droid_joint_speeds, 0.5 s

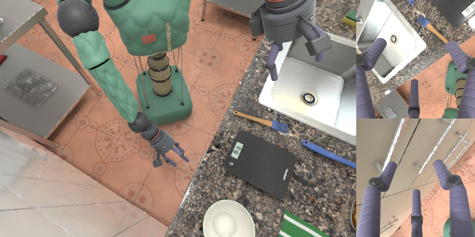R joints 7 66 25 56 92 18 65, 744 -52 812, 56 49 -67, 36 -87 -33, 62. L joints -13 28 19 59 130 -72 50, 683 223 1249, 29 41 -87, 46 -85 -25, 92. Torso joints 313. Camera 888 -98 1591, -38 10 -92, 28 96 -1

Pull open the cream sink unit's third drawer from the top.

[0.01, 0.05, -0.04, 0.00, 0.02, 0.01, -0.03, 0.39, 0.01, -0.03, 0.09, -0.04, 0.00, 0.01, 0.01, 0.10, -0.061]
